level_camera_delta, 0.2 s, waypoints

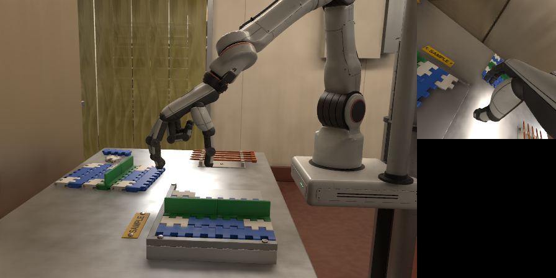R -55 233 925, 5 100 -1, -100 5 6, 98, tips 21 7 177, 34 127 178, 9 127 178, -14 57 94, -30 55 84. Base. Camera 315, 0 19 98, 100 -2 0

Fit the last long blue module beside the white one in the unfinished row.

R468494550501502501516t500492500i500507500m500507500r500500499l500500499 B500500500
